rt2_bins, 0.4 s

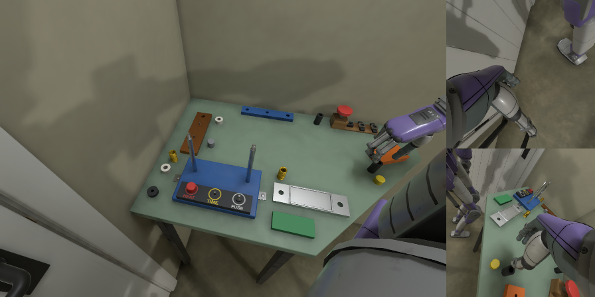R 106 -572 899, 1 0 -100, 63 77 1, 41, tips 15 19 125, 24 75 126, 6 75 125, -10 41 66. L -34 331 403, -62 17 -76, -78 -7 62, 96, tips 15 12 123, 21 -106 124, 4 -106 125, -13 -107 122. Base. Head -42 50. Camera 144 -51 1308, 48 -43 -77, -67 -74 0

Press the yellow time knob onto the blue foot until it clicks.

0 117 113 95 130 129 125 146 128 128 128 128 128 128 128 128 128 128 128 128 128 128 128 128 128 128 0 128 128 128 128 128 128 128 128 128 128 128 128 128 128 128 128 128
